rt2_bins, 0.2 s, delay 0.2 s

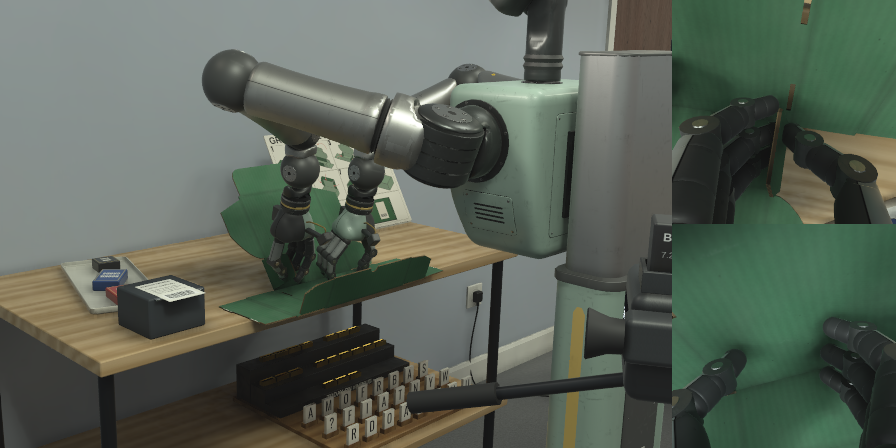R 521 -3 783, 24 2 -97, 20 98 6, 61, tips 0 -41 145, 23 39 146, 0 38 147, -23 38 147. L 535 154 809, 27 -7 -96, -6 99 -9, 0, tips 0 6 144, 23 -13 147, 0 -9 146, -23 -8 147. Base. Camera -769 1263 1302, 70 -67 -22, -69 -72 1

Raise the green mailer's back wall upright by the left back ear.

0 128 128 128 128 128 128 139 128 129 128 128 127 128 128 128 128 128 128 128 127 127 127 128 128 131 255 128 128 128 128 128 128 128 128 128 128 128 128 128 128 128
